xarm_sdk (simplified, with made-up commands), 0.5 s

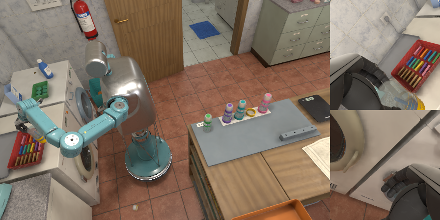R 272 -308 630, 0 0 -100, 92 -38 0, 60, tips 15 9 124, 21 84 126, 4 84 125. L 536 177 1210, 0 0 -100, -96 29 0, 44, tips 15 -17 124, 21 -76 125, 4 -75 126. Base. Camera -48 1020 2063, -12 -63 -76, -95 29 -9
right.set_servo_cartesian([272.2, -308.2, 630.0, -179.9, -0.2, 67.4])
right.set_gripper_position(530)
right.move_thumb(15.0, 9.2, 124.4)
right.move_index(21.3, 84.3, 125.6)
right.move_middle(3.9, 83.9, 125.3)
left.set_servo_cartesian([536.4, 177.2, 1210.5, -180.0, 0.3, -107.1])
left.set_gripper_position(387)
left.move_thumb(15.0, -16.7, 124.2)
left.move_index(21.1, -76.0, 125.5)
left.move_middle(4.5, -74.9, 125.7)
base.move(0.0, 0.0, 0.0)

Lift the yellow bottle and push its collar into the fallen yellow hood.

right.set_servo_cartesian([272.4, -308.0, 630.0, -179.8, -0.2, 67.4])
right.set_gripper_position(529)
right.move_thumb(15.1, 8.9, 124.4)
right.move_index(21.3, 84.5, 125.6)
right.move_middle(3.9, 84.0, 125.3)
left.set_servo_cartesian([508.0, 207.6, 1137.2, -179.9, 0.3, -100.3])
left.set_gripper_position(255)
left.move_thumb(16.2, -38.8, 119.3)
left.move_index(20.5, -60.7, 122.6)
left.move_middle(5.0, -66.9, 123.7)
